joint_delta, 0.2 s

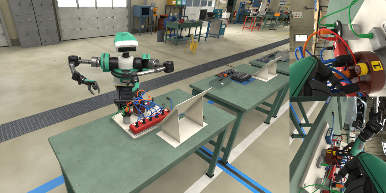R joints 46 95 -39 116 153 -52 -133, 465 -247 179, 66 40 -63, -42 90 12, 15, tips 15 26 124, 15 69 125, 6 43 74, -10 40 66, -21 39 59. L joints 115 41 -106 128 39 -90 46, 509 133 149, 35 61 -71, -87 48 -2, 0, tips 15 -39 124, 16 -56 126, 6 -45 63, -10 -42 56, -22 -42 51. Torso joints 195. Base. Camera 1865 50 917, -87 8 -48, 7 100 4

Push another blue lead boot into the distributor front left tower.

R500497502498497498504501t500500500i500500500m500501500r500500500l501500500 L487474501477513468526500t506463479i508536478m500500500r500501501l500500500
